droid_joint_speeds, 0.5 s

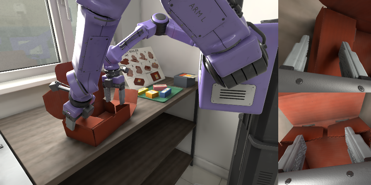R joints 114 7 57 85 -40 -76 5, 500 10 80, 1 0 -100, -99 16 -1, 70. L joints 146 33 9 117 -59 -8 -144, 544 234 89, 49 -29 -82, -18 -96 23, 54. Torso joints 716. Base. Camera 155 660 382, 30 -89 -35, -95 -31 -4

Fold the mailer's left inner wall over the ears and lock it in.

[-0.01, -0.01, 0.00, -0.01, 0.00, 0.00, 0.00, 0.25, -0.18, -1.03, -0.27, -0.11, 0.01, 0.53, 0.33, 0.58, 0.001, 0.000, 0.000, 0.002]
